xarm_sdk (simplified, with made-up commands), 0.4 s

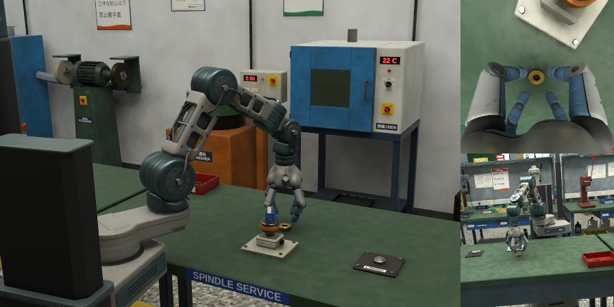R 528 -305 52, -1 1 -100, 46 89 0, 59, tips 0 -39 157, 39 0 158, 0 39 157, -38 0 157. Base. Camera -1013 -762 678, 89 37 -26, 37 -93 -2
arm.set_servo_cartesian([528.2, -304.8, 52.0, 179.9, -0.6, 152.8])
arm.set_gripper_position(313)
arm.move_thumb(0.0, -39.2, 157.0)
arm.move_index(38.8, 0.0, 157.7)
arm.move_middle(0.0, 38.9, 157.5)
arm.move_ring(-38.4, 0.0, 157.4)
base.move(0.0, 0.0, 0.0)

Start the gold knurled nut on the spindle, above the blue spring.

arm.set_servo_cartesian([527.7, -305.7, 47.6, 180.0, -0.2, 152.7])
arm.set_gripper_position(302)
arm.move_thumb(0.0, -37.2, 157.0)
arm.move_index(35.9, 0.0, 157.7)
arm.move_middle(0.0, 36.5, 157.4)
arm.move_ring(-36.0, 0.0, 157.4)
